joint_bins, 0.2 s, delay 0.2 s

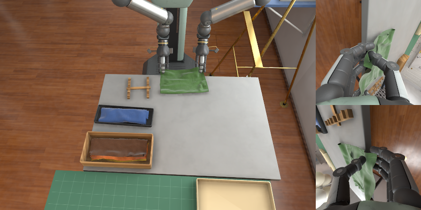R joints 108 6 -124 123 -70 -40 27, 518 -39 796, 67 2 -74, -75 0 -67, 10, tips 0 -15 144, 23 13 146, 0 13 146, -23 13 147. L joints 105 43 -122 134 -62 -49 -7, 521 184 810, 67 -2 -74, 74 -1 67, 0, tips 0 7 145, 23 4 143, 0 -7 149, -23 6 143. Torso joints 605. Base. Camera 1456 16 1870, -54 -6 -84, -5 100 -4

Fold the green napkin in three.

128 127 128 128 128 128 129 1 128 129 128 128 126 128 128 125 128 128 126 128 128 128 128 128 128 128 128 0 128 128 128 128 128 128 128 128 128 128 128 128 128 128 128 128
